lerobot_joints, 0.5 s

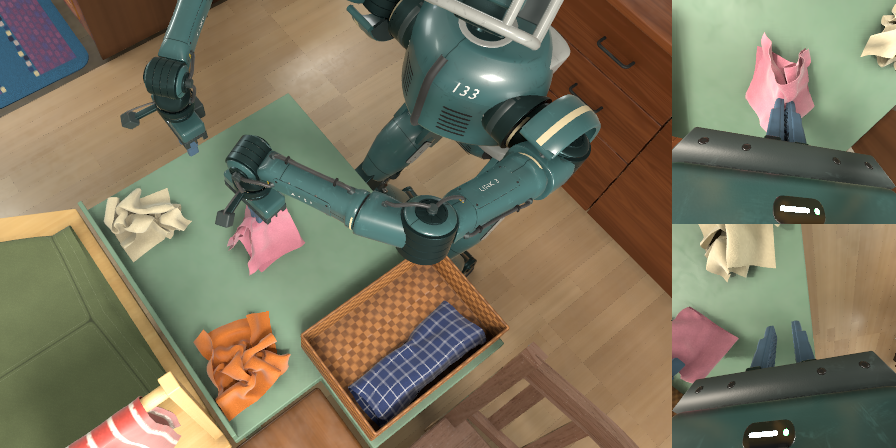R joints 114 41 -116 86 -71 82 39, 519 -248 111, -1 0 -100, 0 -100 0, 22. L joints 102 2 -100 70 105 -85 74, 492 -45 101, -1 -1 -100, 14 -99 1, 3. Torso joints 248. Base. Camera 734 437 1212, -28 -31 -91, -79 61 4
{"right_j1.pos": 114.2, "right_j2.pos": 41.3, "right_j3.pos": -116.5, "right_j4.pos": 85.9, "right_j5.pos": -71.1, "right_j6.pos": 82.2, "right_j7.pos": 39.2, "right_grip.pos": 20, "left_j1.pos": 102.4, "left_j2.pos": 2.3, "left_j3.pos": -99.9, "left_j4.pos": 70.0, "left_j5.pos": 105.4, "left_j6.pos": -85.4, "left_j7.pos": 74.3, "left_grip.pos": 3, "t1.pos": 248.0, "forward.pos": 0.0, "left.pos": 0.0, "turn_left.pos": 0.0}

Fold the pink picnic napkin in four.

{"right_j1.pos": 114.2, "right_j2.pos": 41.3, "right_j3.pos": -116.5, "right_j4.pos": 85.9, "right_j5.pos": -71.1, "right_j6.pos": 82.2, "right_j7.pos": 39.2, "right_grip.pos": 20, "left_j1.pos": 103.6, "left_j2.pos": 0.0, "left_j3.pos": -98.4, "left_j4.pos": 66.6, "left_j5.pos": 106.3, "left_j6.pos": -87.7, "left_j7.pos": 73.5, "left_grip.pos": 5, "t1.pos": 248.0, "forward.pos": 0.0, "left.pos": 0.0, "turn_left.pos": 0.0}
